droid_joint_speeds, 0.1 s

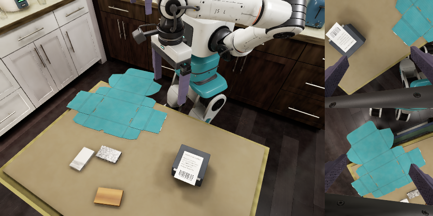R joints 159 19 -108 85 -27 105 -116, 296 -73 1299, 0 0 -100, 0 100 0, 128. L joints -18 137 38 91 134 -98 27, 407 322 1199, 0 0 -100, 0 -100 0, 128. Torso joints 362. Base. Camera 675 717 1632, -35 -57 -75, -85 52 0

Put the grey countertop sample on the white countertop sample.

[0.00, 0.02, 0.00, 0.01, -0.01, 0.00, -0.01, 0.00, 0.19, -0.67, -0.17, 0.56, -0.43, 0.45, -0.20, 0.31, 0.001, 0.000, 0.000, 0.00]
